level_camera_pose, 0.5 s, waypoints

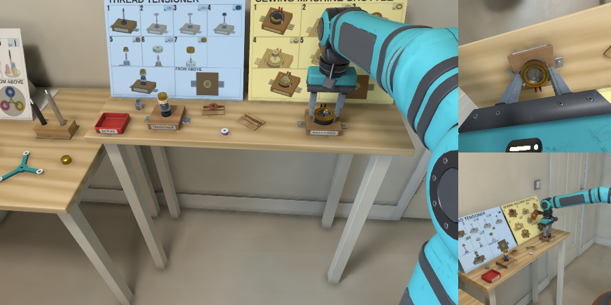R 229 532 690, 0 100 0, -99 0 11, 55. Camera 580, -3 70 72, 100 5 0
R557633423500600500401500511055

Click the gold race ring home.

R557633422500600500401500510070
